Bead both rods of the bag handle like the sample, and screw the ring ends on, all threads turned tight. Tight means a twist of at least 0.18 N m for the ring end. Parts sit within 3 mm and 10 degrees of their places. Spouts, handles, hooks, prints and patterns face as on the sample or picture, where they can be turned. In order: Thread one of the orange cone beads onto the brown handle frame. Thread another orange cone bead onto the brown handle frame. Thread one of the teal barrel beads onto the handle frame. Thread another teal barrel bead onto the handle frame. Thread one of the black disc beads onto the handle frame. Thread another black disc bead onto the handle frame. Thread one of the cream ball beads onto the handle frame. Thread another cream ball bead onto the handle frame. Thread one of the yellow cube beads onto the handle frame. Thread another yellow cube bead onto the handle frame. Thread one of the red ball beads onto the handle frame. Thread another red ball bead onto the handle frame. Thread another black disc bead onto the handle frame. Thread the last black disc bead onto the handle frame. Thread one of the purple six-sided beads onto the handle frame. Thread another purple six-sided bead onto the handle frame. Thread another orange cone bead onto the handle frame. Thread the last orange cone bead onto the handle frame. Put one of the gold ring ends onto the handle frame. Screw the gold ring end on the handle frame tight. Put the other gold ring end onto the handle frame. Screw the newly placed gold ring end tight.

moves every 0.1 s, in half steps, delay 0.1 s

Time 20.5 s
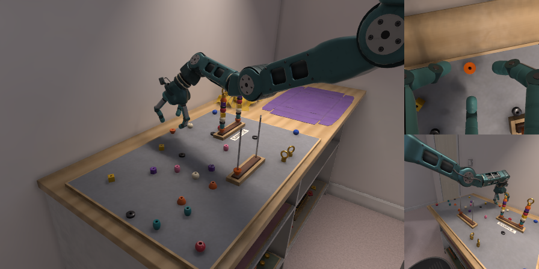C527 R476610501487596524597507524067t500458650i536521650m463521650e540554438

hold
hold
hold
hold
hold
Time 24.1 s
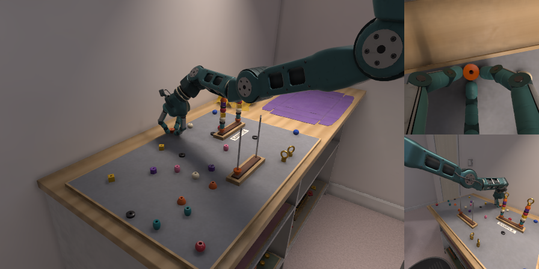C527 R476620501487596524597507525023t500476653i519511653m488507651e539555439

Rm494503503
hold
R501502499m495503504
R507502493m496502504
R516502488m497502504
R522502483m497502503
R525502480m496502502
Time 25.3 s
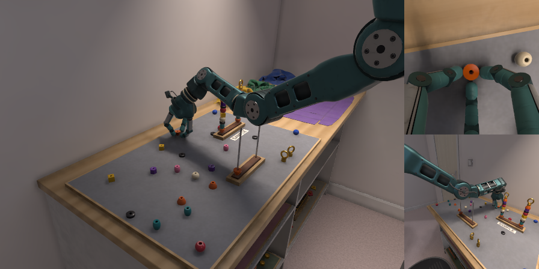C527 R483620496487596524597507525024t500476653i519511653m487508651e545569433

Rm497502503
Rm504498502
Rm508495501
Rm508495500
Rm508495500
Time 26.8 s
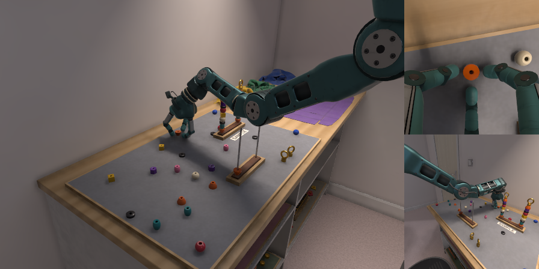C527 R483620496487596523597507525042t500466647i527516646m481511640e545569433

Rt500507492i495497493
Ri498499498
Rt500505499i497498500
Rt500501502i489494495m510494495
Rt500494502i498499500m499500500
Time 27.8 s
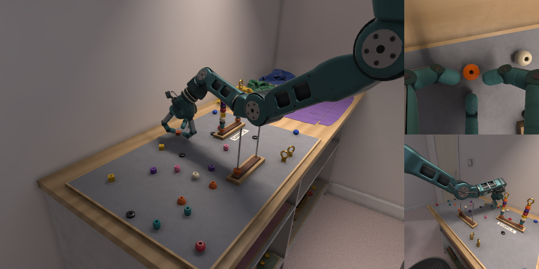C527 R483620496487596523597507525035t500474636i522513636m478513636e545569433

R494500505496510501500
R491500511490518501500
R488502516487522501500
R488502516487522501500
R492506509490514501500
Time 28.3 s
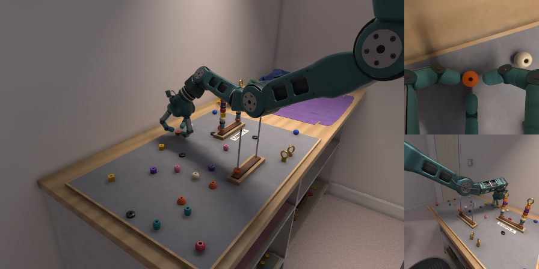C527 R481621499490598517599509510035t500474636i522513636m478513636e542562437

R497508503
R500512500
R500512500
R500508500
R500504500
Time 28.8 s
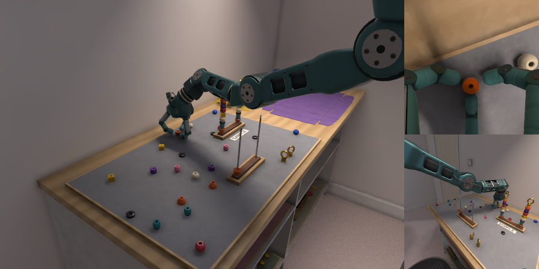C527 R480623499490598515599509508035t500474636i522513636m478513636e541559438

hold
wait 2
Rt500506500i496498500m504498500
hold
Ri496498500
Rt500503500i496498500m504498500
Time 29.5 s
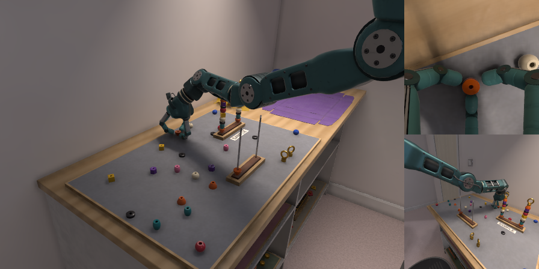C527 R480623499490598516599509508029t500478636i520512636m480512636e541559438

Rt500499500i499499499m501499500
Rt500501499i496498498m504498498
Rt500499500i499500500m500500501
Rt500501499i498499499m502499499
Rt500502499i497498498m503498498
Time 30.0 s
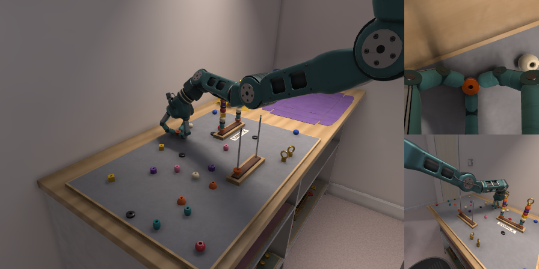C527 R480624499490598515599509508023t500479636i516509636m483510636e541559438

hold
R500492500t500503499
R500478500i497498499m503498499
R500474500
hold
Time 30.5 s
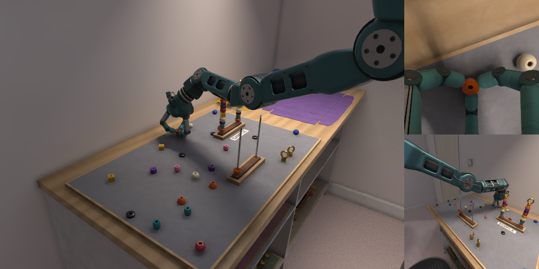C527 R480621499490598516599509508020t500481635i515509635m484509635e541560438

hold
R500500500
hold
R500496500
R500488500e501492499
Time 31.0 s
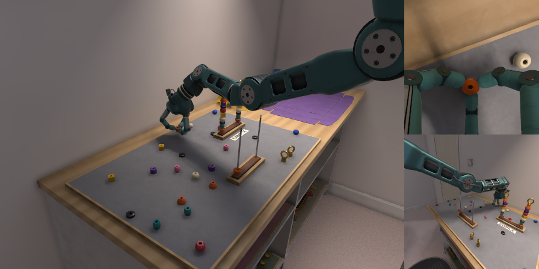C527 R480619499490598515599509508020t500481636i515509635m484509635e541560438

R500476500e501478499
R500462500e501466499
R501452499e500462497
R501450499e500460497
R500454500e500458500
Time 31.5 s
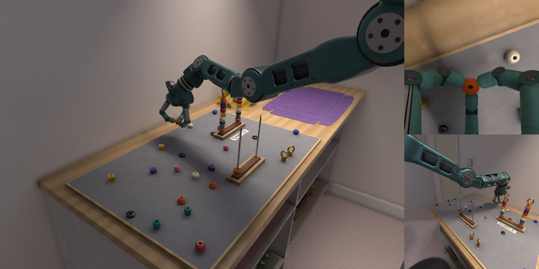C527 R480609499490598516599509508020t500481636i515509635m484509635e542552438

R500458500e500460500
R500462500e500460500
R500460500e500460500
R500460500e500460500
R500460500e500460500
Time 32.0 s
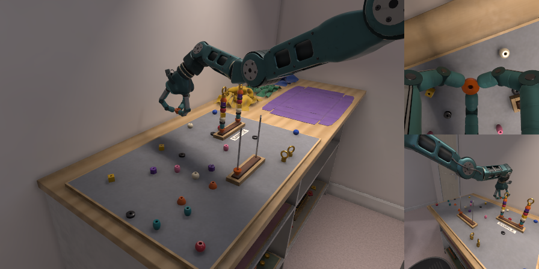C527 R480599499490598516599509508020t500481636i515509635m484509635e542542438

R500462500e499460499
R500462500e499460499
R500462500e499460499
R500462500e500460500
R500460500e500462500
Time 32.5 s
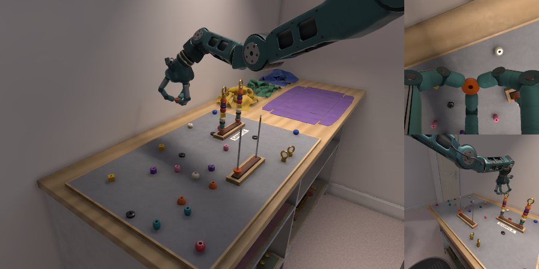C527 R480589499490598516599509508020t500481636i515509635m484509635e542531438

R500462500e500462500
R500462500e499462499
R500464500e499462499
R500470500e499462499
R500482500e500468500
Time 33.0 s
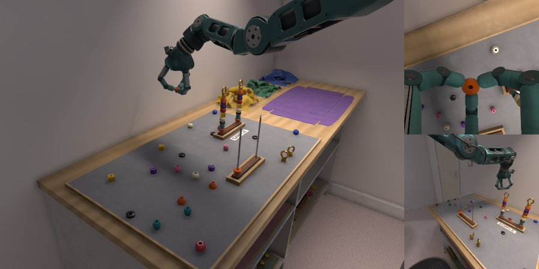C527 R480580499490598516599509508020t500481636i515509635m484509635e542523438

Re501482499
hold
hold
hold
hold
R507492493500502500500
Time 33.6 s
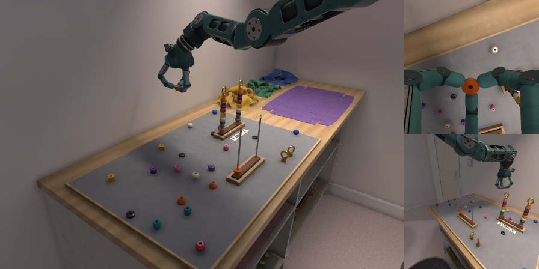C527 R480579499490598516599509508020t500481636i515509635m484509635e542519438

R519486486500504500500
R540486470500506500500
R558488457500506500500
R575492446500508500500
R584492438500508500500
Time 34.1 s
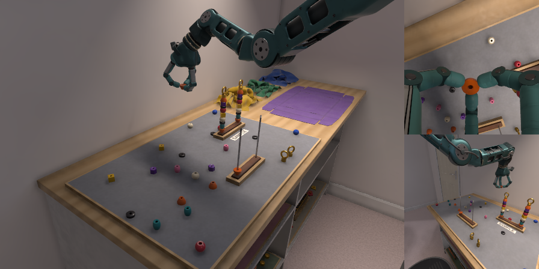C527 R487576494490598516599510504020t500481636i515509635m484509635e547532431

R590492433499510499500
R590492433499510499500
R589492435499510499500
R589494435499510499500
R589494435499510499500
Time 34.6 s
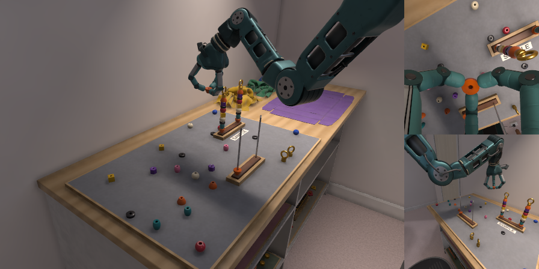C527 R512573476491598518599510495020t500481636i515509635m484509635e564553413

R590494436499510499500
R592494435499510499500
R590496433497510497500
R586498437497510497500
R581500441499508499500
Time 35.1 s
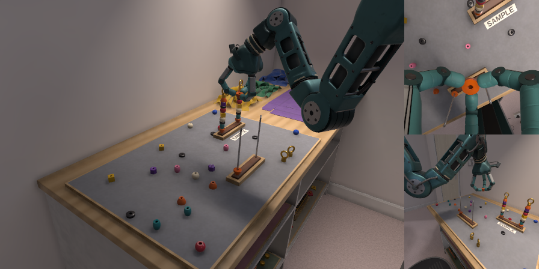C527 R536572459493598518599509486020t500481636i515509635m484509635e576561398

R561506457499506499500
R534516475499504499500
R512516492
R501510499
hold
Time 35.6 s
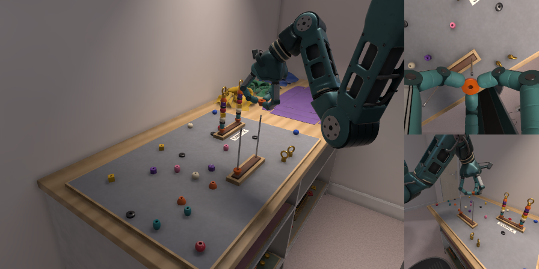C527 R547574451494598518598509482020t500481636i515509635m484509635e581563390

hold
R500500500
R503510500
R504522502499502501500
R503526500
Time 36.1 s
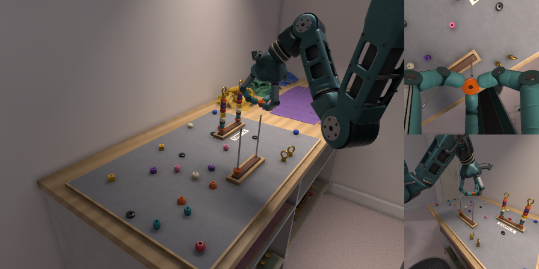C527 R547576451495598518598509482020t500481636i515509635m484509635e581563388

R500522500500500500500
R500518500
R500516500
R500518500t500503498i498498499m502498499
R500520500
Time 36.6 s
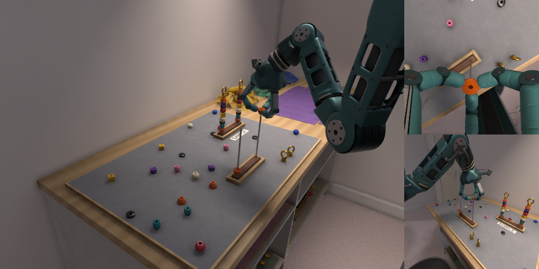C527 R547581451494598518598509482020t500481636i515509635m484509635e582563385

R500526500
R500532500
R500546500
R500558500
R500564500
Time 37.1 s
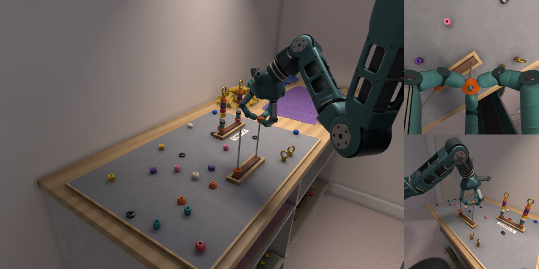C527 R547591451494598517598509482020t500481635i515509636m484509636e584564380

R500562500
R501552499
R500538500
R500520500
hold
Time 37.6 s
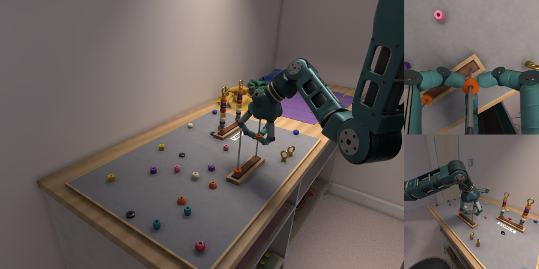C527 R547603451494598518598509481020t500481635i515509636m484509636e585564376

R500500500
hold
Rt500502499i498498499m502499499
R500498500t500501500i499499500m501499500
R500494500t500499500i501500500m499500500
R500480500t500498500i501501500m499501500
R500460500500498500500t500498500i502501500m498501500
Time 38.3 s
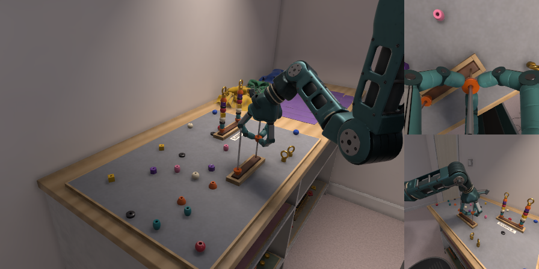C527 R547603451494598518598509482022t500480636i516509636m483510636e585564376

R500430500497494500500t500497500i502501500m498501500
R497408500496492498500i503502500m497502500
R489410499495490497500i503502500
R475426496496492496500m498501500
R448452490496492498500t500499501i502501500
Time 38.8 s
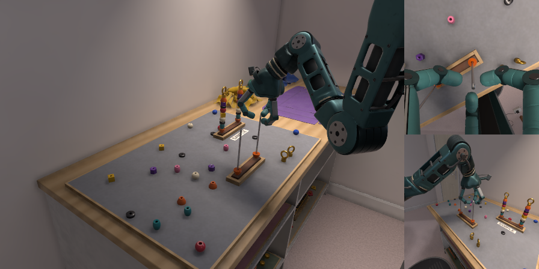C527 R545582451495599515599507488029t500477635i520511636m480512636e581563387

R423478485496490498500m499501500
R406502482496490498500
R398518478496490498500
R398530475496490498500
R400536474496488498500
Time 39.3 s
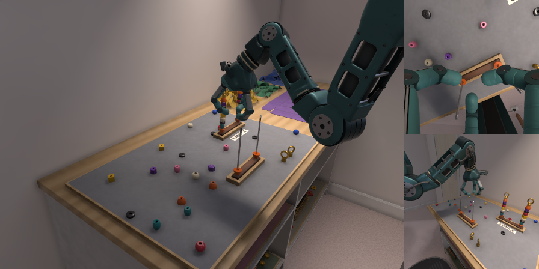C527 R521583446496599511600504496032t500476636i521512636m479512636e573561393

R407540465496488498500
R414542454497488500500
R427544442497490500500
R439544428497490500500
R455542417494490500500
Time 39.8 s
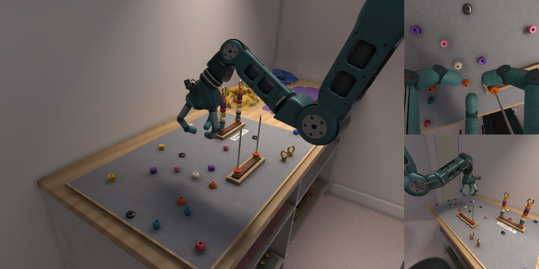C527 R500594432497600507600502506032t500476636i521512636m479512636e567561390

R467542409496490498500
R480540402496490498500
R489540400496488498500
R495538398494488500500
R498538398494488500500
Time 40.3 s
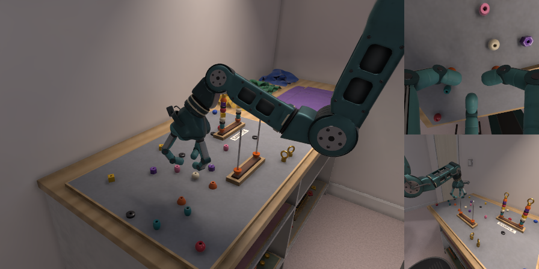C527 R495605407499600504599500516032t500476636i521512636m479512636e572563382

R499540402496490498500
R498540413496490498500
R499536442
R499530472497496500500
R501518492
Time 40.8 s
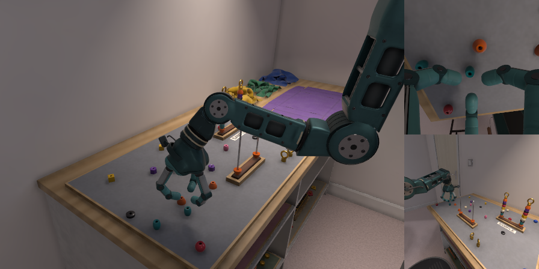C527 R495614389500600501597500523032t500476636i521512636m479512636e576563378

hold
hold
hold
R500500500
R500508500
R500524500
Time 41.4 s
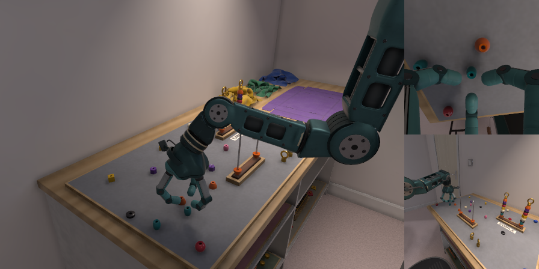C527 R495615388500600500597500523032t500476636i521512636m479512636e576563378

R501536501
R501540501
R500534500
R500524500
R500514500
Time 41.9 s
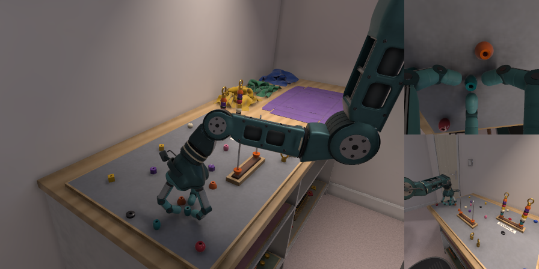C527 R495623389500600500597500523032t500476636i521512636m479512636e576563378

hold
hold
hold
Rt500506500i496498500m504498500
hold
Rm504498500
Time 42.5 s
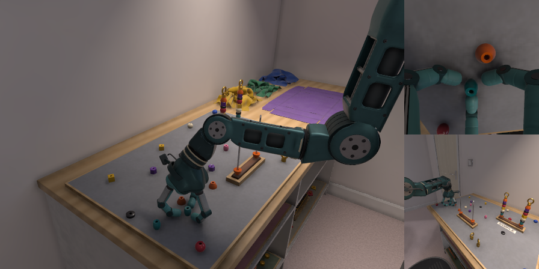C527 R495625389500600500597500523028t500479637i520511636m480511636e576563378

Rt500504500i496498500m504498500
Ri496498500m504498500
Rt500503500i496498500m504498500
Rt500504500i496498500m504498500
Rt500499500i499500500m501500500
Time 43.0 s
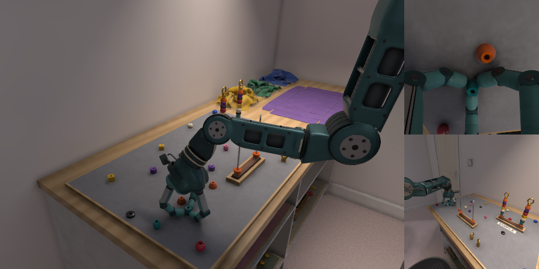C527 R495625389500600500597500523016t500484637i514508637m485508637e576563378

Rt500501498i497499498m503498498
Rt500502497i496498496m504498496
R500492500i496498497
R500474500t500503499i496497498m504497498
R502460509500502500500
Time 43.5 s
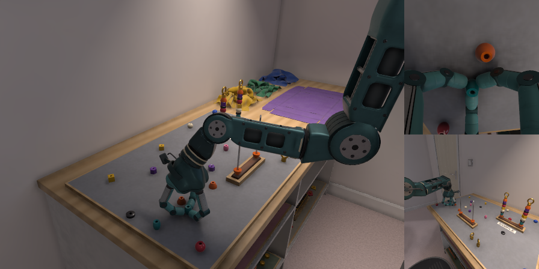C527 R495622389500600500597500523015t500485635i514508636m486508635e576563378

R505454527500506500500
R511448549500512500500
R513438569500516500500
R518432580499518499500
R522430582499518499500
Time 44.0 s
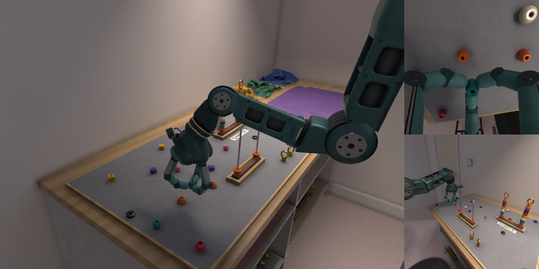C527 R498608402500600500599500513015t500485636i514508636m486508636e575563380

R531428577501518499500
R540428569501518499500
R552428561501518499500
R562428552500518500500
R571430541501518499500
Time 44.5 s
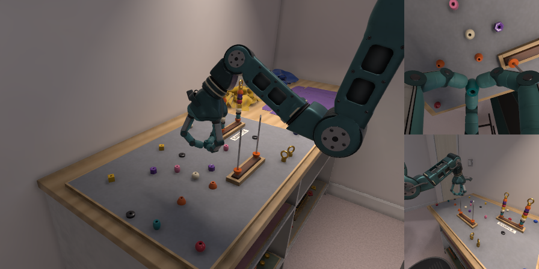C527 R508591418500600500600500498015t500485636i514508636m486508636e574563383

R579432532500518497500
R578438525500516497500
R571446523499516499500
R556466518500512500500
R531494510501508499500
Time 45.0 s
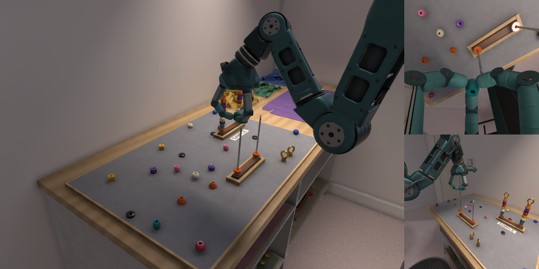C527 R527575426499600500599501483015t500485636i514508636m486508636e575563386

R511510504500504497500
hold
hold
R500502500
hold
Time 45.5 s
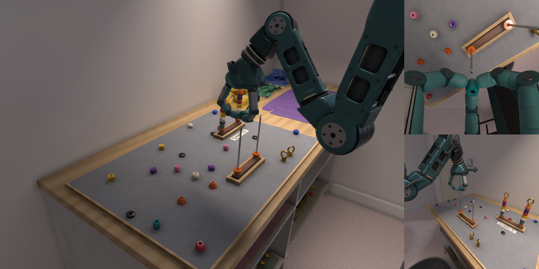C527 R529576427500600500598500480015t500485636i514508636m486508636e577563386

R500506500499500499500
R499518499496500498500
R499526499496500498500
R499526499
R499520499
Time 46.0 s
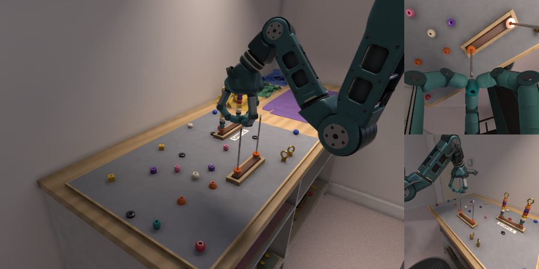C527 R529580426502600498598498480015t500485636i514508636m486508636e578563384

R500516500
R500516500
R500518500
R500526500
R500536500
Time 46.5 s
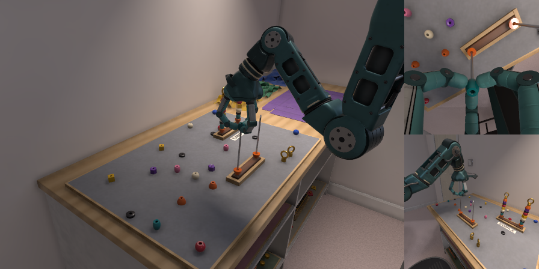C527 R529585426501600498598498480015t500485636i514508636m486508636e580563381

R500552500
R500570500
R500574500i496497497m505497497
R501562499
R500540500
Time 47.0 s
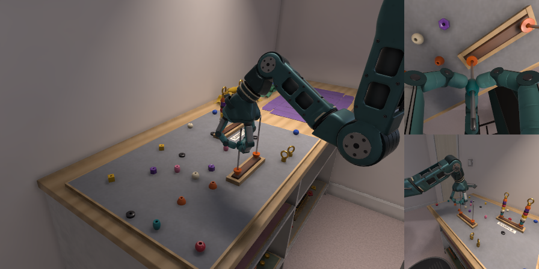C527 R529601426502600498598498480014t500485636i514508636m486508636e585564376

R500518500
hold
hold
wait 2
R500498500t500501500i498498499m502499499
R500494500t500501500i499500500m501500500
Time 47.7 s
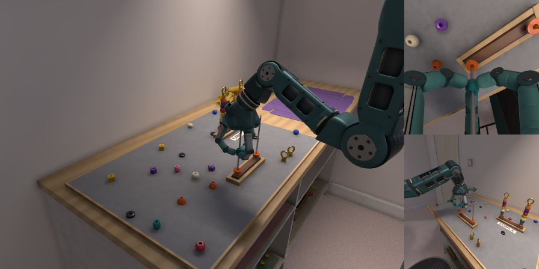C527 R529603426501600498598498480014t500485636i514508636m486508636e586564375

R500480500t500499500i501500500m499500500
R500460500499498501500t500498500i501501500m499501500
R500428500498494504500t500497499i502501499m498501499
R499404501497490505500t500497499i503501499m497501499
R489406496497488505500t500493500i506504500m494503500
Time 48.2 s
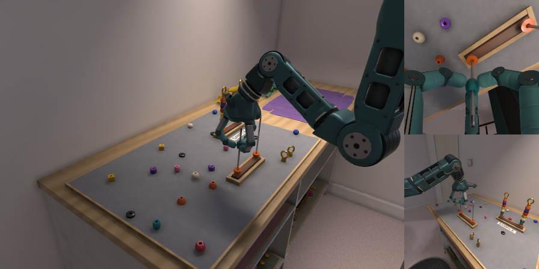C527 R529592426499600498599500483019t500482636i516509636m485509636e582564379

R475424490497488505500i505503500
R447458480496488504500
R425488473496490504500i501501500
R410518465495488507500
R406534460497488508500
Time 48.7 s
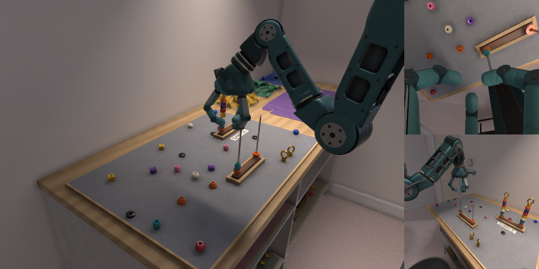C527 R517580422495600494600504493032t500476636i521512636m479512637e574562386

R409546455495488510500
R415550450495486510500
R423552440497486508500
R429550432498488510500
R437552423496488511500
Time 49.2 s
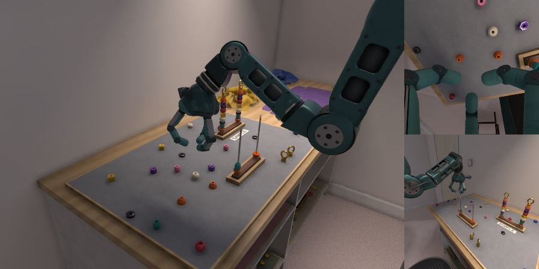C527 R494592408490599490599510505032t500475637i521512636m479512637e570562384

R445552417495488510500
R454550412495486510500
R459550411495486510500
R461552411495488510500
R465550419497490508500
